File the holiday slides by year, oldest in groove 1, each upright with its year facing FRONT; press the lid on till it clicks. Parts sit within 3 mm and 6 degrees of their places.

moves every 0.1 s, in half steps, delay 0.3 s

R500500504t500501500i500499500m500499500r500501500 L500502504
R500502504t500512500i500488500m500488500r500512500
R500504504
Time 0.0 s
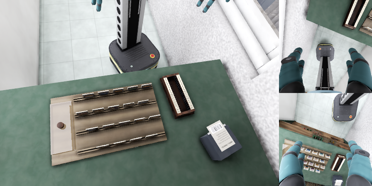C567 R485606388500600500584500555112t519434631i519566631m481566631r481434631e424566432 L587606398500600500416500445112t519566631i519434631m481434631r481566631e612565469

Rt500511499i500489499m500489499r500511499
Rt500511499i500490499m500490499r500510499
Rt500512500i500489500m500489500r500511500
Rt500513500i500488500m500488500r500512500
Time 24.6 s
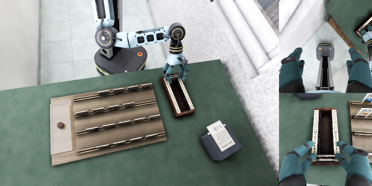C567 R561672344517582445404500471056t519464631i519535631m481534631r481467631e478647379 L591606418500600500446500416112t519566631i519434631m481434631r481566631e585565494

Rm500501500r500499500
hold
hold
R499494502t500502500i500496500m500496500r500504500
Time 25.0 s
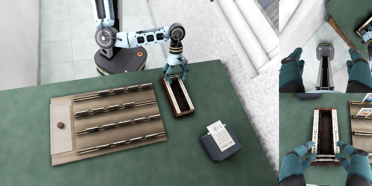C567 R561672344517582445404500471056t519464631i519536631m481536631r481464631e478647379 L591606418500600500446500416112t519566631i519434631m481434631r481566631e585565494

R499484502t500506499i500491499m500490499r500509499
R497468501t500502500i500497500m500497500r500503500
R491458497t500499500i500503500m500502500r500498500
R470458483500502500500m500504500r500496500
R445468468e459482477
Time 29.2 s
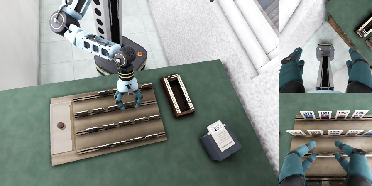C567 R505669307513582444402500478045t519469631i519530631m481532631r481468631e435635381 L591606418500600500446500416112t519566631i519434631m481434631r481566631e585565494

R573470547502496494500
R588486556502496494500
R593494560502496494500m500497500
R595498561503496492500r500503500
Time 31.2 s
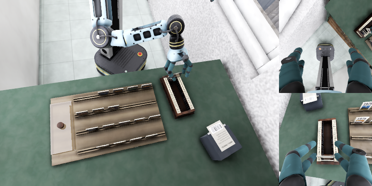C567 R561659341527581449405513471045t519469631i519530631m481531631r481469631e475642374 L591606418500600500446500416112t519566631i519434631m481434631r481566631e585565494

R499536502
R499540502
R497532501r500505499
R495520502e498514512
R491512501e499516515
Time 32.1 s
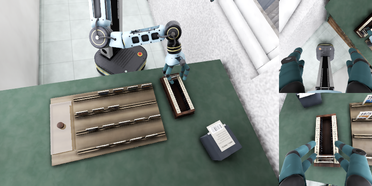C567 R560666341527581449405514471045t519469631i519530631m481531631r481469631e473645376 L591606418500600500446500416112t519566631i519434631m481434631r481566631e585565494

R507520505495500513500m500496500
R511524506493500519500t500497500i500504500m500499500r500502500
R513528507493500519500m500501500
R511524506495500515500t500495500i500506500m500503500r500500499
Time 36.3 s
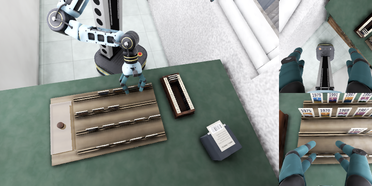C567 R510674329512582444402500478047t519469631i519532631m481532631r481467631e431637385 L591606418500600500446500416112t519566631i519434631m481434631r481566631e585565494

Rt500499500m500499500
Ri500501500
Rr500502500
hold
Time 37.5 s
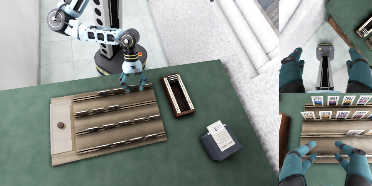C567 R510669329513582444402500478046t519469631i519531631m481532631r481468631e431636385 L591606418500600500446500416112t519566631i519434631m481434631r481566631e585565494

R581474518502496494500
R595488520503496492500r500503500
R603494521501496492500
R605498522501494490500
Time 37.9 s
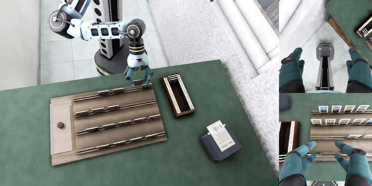C567 R517658330514582445403501477046t519469631i519531631m481532631r481468631e436633378 L591606418500600500446500416112t519566631i519434631m481434631r481566631e585565494

R607500522501494490500m500497500
R606500524501494490500r500504499
R604500524501494490500
R598500524501494490500
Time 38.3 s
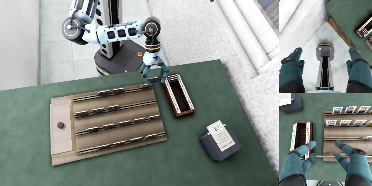C567 R535657333518582446403506476046t519469631i519531631m481532631r481468632e449633371 L591606418500600500446500416112t519566631i519434631m481434631r481566631e585565494

R586500521501494492500
R570502518500496494500
R554504515500496494500
R534510512m500496499
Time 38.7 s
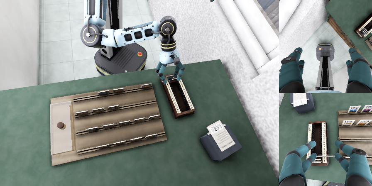C567 R552657336524582447404511473046t519469631i519531631m481532631r481469631e466639371 L591606418500600500446500416112t519566631i519434631m481434631r481566631e585565494

R516512508
R505512504m500495500
hold
hold
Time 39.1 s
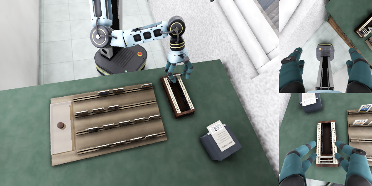C567 R561658338527581448405513471046t519469631i519531631m481532631r481469631e475641373 L591606418500600500446500416112t519566631i519434631m481434631r481566631e585565494

hold
R501502504
R501516504
R499532504r500504499e495502502
R499538502m500495499
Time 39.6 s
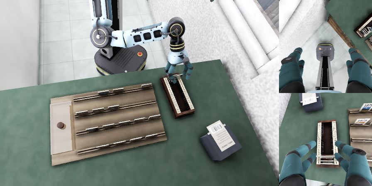C567 R562659338527581448405514471046t519469631i519531631m481531631r481468631e475641373 L591606418500600500446500416112t519566631i519434631m481434631r481566631e585565494

R497530501500500500500r500505500
R495520502
R493512502
R491506501m500496499
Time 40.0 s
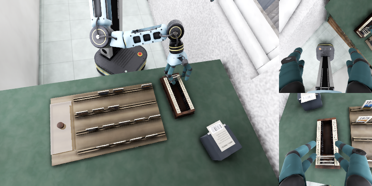C567 R562663338527581448405514471046t519469631i519531631m481531631r481468631e474642374 L591606418500600500446500416112t519566631i519434631m481434631r481566631e585565494

R494504500e500508506
R497508501499500502500e509514512
R501514503497500508500m500496499r500506499e519516513
R507520505495500513500
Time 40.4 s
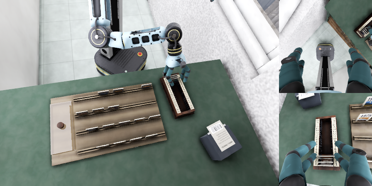C567 R561666338527581448405514471046t519469631i519531631m481531631r481468631e472643374 L591606418500600500446500416112t519566631i519434631m481434631r481566631e585565494

R511524506493500519500t500497500i500503500m500500499r500503499
R513526507493500519500m500501499r500502499
R510526508495500515500t500495500i500505500m500503500r500500499
Rm500503500r500499499
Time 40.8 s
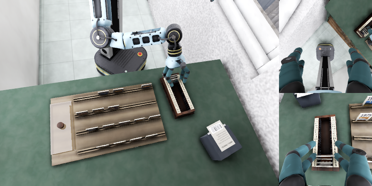C567 R561668338525582448405510471046t519469631i519531631m481531631r481468631e474645376 L591606418500600500446500416112t519566631i519434631m481434631r481566631e585565494

Rm500503500r500498500
Rm500503500r500497500
R499500502r500496501
hold
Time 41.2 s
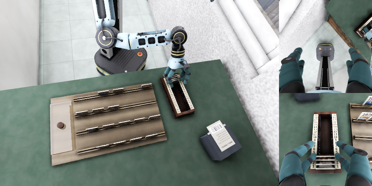C567 R563672339517582445404500471055t519464631i519535631m481534631r481468631e479645377 L591606418500600500446500416112t519566631i519434631m481434631r481566631e585565494

hold
R499494502t500503500i500496500m500496501r500505500
R499486502t500506499i500491499m500491499r500510498
R497470501t500502500i500497500m500497500r500503500
R491458497t500499500i500502500m500502500r500497500
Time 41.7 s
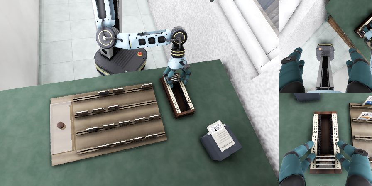C567 R563672339517582445404500471057t519463631i519536631m481536630r481464631e479645377 L591606418500600500446500416112t519566631i519434631m481434631r481566631e585565494

R473458480m500503501
R450468461500502500500r500497500
R426482440499504502500e442478478
R411492427e426474476
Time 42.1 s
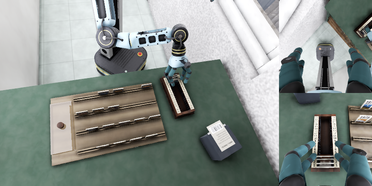C567 R562668339517582445404500471049t519467631i519532631m481533631r481467631e480644376 L591606418500600500446500416112t519566631i519434631m481434631r481566631e585565494

R402498417499504502500e418470480
R398500416500504500500e417468484
R398500416500504500500e419464489
R398498416500504500500
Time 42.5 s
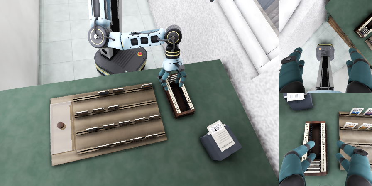C567 R551664329516582445404500472053t519465631i519535631m481535631r481465631e470641373 L591606418500600500446500416112t519566631i519434631m481434631r481566631e585565494

R398498416500504500500
R396498415499504502500
R396498415497506501500
R397498418e453466501
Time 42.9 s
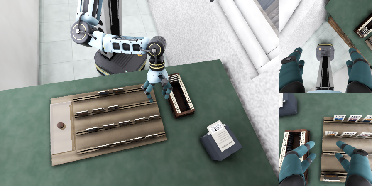C567 R534664314515582445403500474053t519465631i519535631m481535632r481465631e455635371 L591606418500600500446500416112t519566631i519434631m481434631r481566631e585565494

R406500425e464472500
R416502432499504502500e475476500
R434510447
R450518461
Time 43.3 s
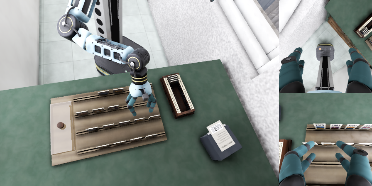C567 R516664298514582445403500477053t519465631i519535631m481535632r481465631e445630371 L591606418500600500446500416112t519566631i519434631m481434631r481566631e585565494

R469526479
R482530490498502499500
R492522499
hold
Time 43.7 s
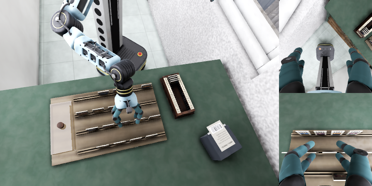C567 R503665288512582445402500478053t519465631i519535631m481535632r481465631e441627371 L591606418500600500446500416112t519566631i519434631m481434631r481566631e585565494

hold
hold
R501510503
R500520500
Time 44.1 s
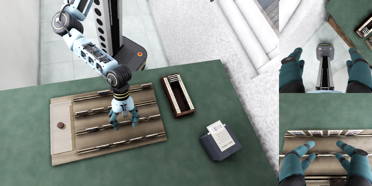C567 R501669286512582444402500479053t519465631i519535631m481535632r481465631e441628372 L591606418500600500446500416112t519566631i519434631m481434631r481566631e585565494

R500524500
R500522500t500504500i500496500m500496499r500504500
R499516502i500495500m500494499r500505500
Rt500503500i500497500m500496500r500504500
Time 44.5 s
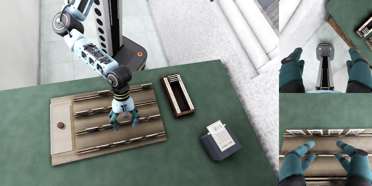C567 R501671286512582444402500479053t519465631i519535631m481535632r481465631e442629372 L591606418500600500446500416112t519566631i519434631m481434631r481566631e585565494

R499504504t500503500i500495500m500495500r500505500
Rt500500501i500499500m500499500r500501500
Rt500499500r500501500
Rt500499500i500501500
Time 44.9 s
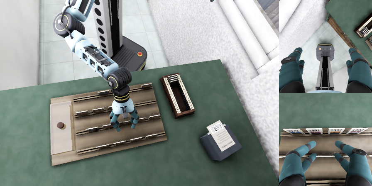C567 R501674286512582444402500479046t519469631i519531631m481532631r481468631e442630373 L591606418500600500446500416112t519566631i519434631m481434631r481566631e585565494

Ri500501500r500502500
R499498502
R499490502
R499478504m500498500
R501454504r500503500
R502434505
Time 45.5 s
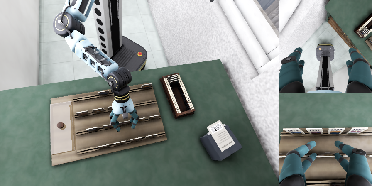C567 R501674286512582444402500479046t519469631i519530631m481532631r481468631e442630373 L591606418500600500446500416112t519566631i519434631m481434631r481566631e585565494

R511426512e499470485
R524432523501498498500m500497500e501472485
R547450542r500503499
R568470560501498496500
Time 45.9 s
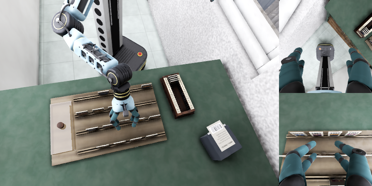C567 R502665286512582444402500479046t519469631i519531631m481532631r481468631e442628372 L591606418500600500446500416112t519566631i519434631m481434631r481566631e585565494

R583486571502496494500
R589494578503496492500
R591500579503496492500m500496499
R591502578502496494500e544524494
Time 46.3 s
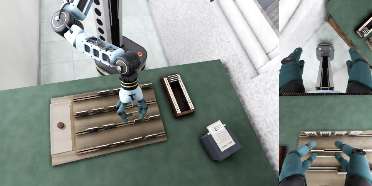C567 R511657293514582444403501478046t519469631i519531631m481532631r481469631e442625370 L591606418500600500446500416112t519566631i519434631m481434631r481566631e585565494

R593500579502496494500e551524494
R593500579503496492500
R593500579503496492500
R591500578503496492500
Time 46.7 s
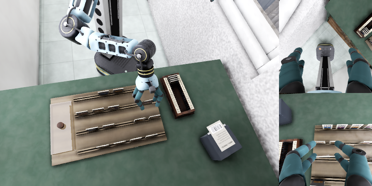C567 R527657306518582445403505476046t519469631i519531631m481532631r481468631e449629369 L591606418500600500446500416112t519566631i519434631m481434631r481566631e585565494

R591500578500496494500m500496500
R589500578500496494500r500504500
R584500574500496494500
R574498566502496494500e562514509
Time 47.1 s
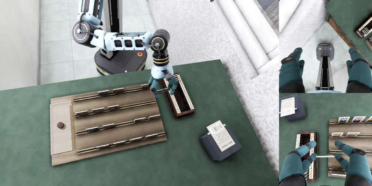C567 R543657320522582447404509474046t519469631i519531631m481531631r481468631e459634369 L591606418500600500446500416112t519566631i519434631m481434631r481566631e585565494

R560500553502496494500
R544504539
R527510526
R514514515
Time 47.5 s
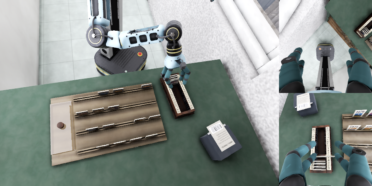C567 R558657332525581448405512472046t519469631i519531631m481531631r481468631e472639372 L591606418500600500446500416112t519566631i519434631m481434631r481566631e585565494

hold
Rr500505500
Rm500495499
hold
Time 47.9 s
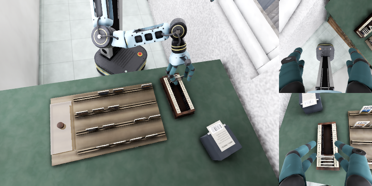C567 R563658336527581448405513472046t519469631i519531631m481531631r481468631e476640373 L591606418500600500446500416112t519566631i519434631m481434631r481566631e585565494

Rr500505499
R499504502
R499518502
R497534503
R497538503
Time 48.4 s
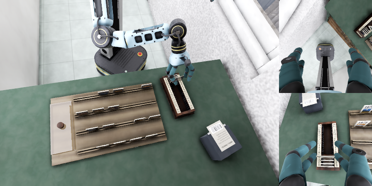C567 R563659336527581448405513471046t519469631i519531631m481531631r481468632e476641373 L591606418500600500446500416112t519566631i519434631m481434631r481566631e585565494

R497532503
R496520501r500505499
R493512502
R492506499
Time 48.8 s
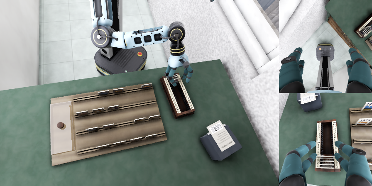C567 R562663336527581448405513471046t519469631i519531631m481531631r481469631e475642374 L591606418500600500446500416112t519566631i519434631m481434631r481566631e585565494

R491506501
R496508501499500502500
R501512503498500506500
R509520505495500513500r500506499
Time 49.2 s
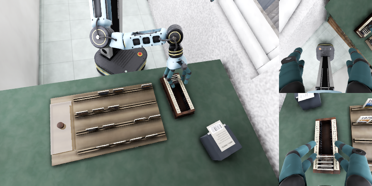C567 R562666336527581448405513471046t519469631i519531631m481531631r481469631e474643375 L591606418500600500446500416112t519566631i519434631m481434631r481566631e585565494

R513524507493500519500t500497500i500504500m500499499r500502499
R513526507493500519500m500500499
R510524508495500513500t500495500i500505500m500503500r500500499
R504518506497498508500m500503500r500499500
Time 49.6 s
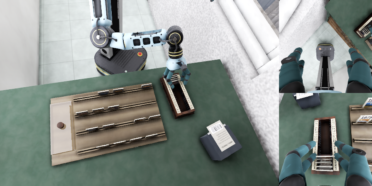C567 R562668336524582448405510471046t519469631i519531631m481531631r481468631e475643375 L591606418500600500446500416112t519566631i519434631m481434631r481566631e585565494

Rm500503500r500498500
Rm500503500r500497500
Rr500497500
Rr500497501
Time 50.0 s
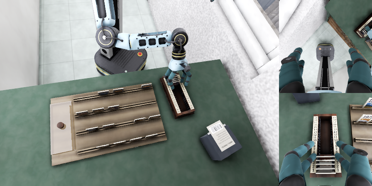C567 R563672336517582445404500471055t519464631i519535631m481533631r481468630e480644376 L591606418500600500446500416112t519566631i519434631m481434631r481566631e585565494

hold
hold
R499494502t500503500i500496500m500496500r500504500
R499484502t500506499i500491499m500491499r500510498
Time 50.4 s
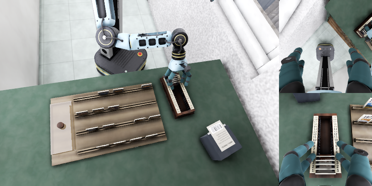C567 R563672336517582445404500470056t519464631i519536631m481536631r481465631e480644376 L591606418500600500446500416112t519566631i519434631m481434631r481566631e585565494

R497468501t500502500i500497500m500497500r500503500e506486489
R493458495t500499500i500502500m500502500r500498500e503482484
R474460478500502500500m500504501r500496501
R456468457r500497500
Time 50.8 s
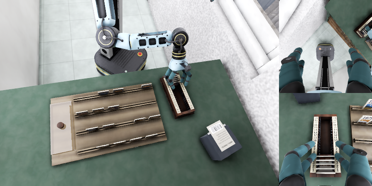C567 R563671336517582445404500470048t519467631i519531631m481532630r481468631e480643376 L591606418500600500446500416112t519566631i519434631m481434631r481566631e585565494

R435480437500504500500t500499500m500501500r500499500
R423490424500504500500
R416498418500506500500e436474482
R413500415e436470482
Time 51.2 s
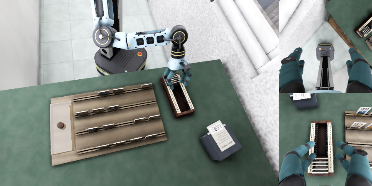C567 R559664331517582445404500471052t519465631i519534631m481535631r481465631e477641373 L591606418500600500446500416112t519566631i519434631m481434631r481566631e585565494

R414500413499506502500e439468485
R412498412
R413498415497506501500
R413498415
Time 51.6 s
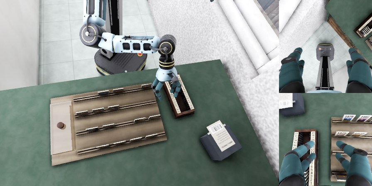C567 R544664316515582445404501474053t519465631i519534631m481535631r481465631e466636370 L591606418500600500446500416112t519566631i519434631m481434631r481566631e585565494

R420500421498504499500
R429502431500504500500
R443510446500504500500
R455518459e488488498
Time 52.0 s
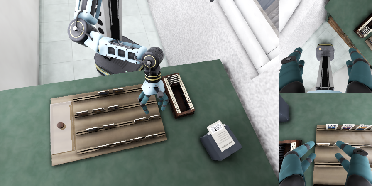C567 R529664301514582444403500476053t519465631i519534631m481535631r481465631e456631368 L591606418500600500446500416112t519566631i519434631m481434631r481566631e585565494

R473526476
R484530490
R494522500
hold
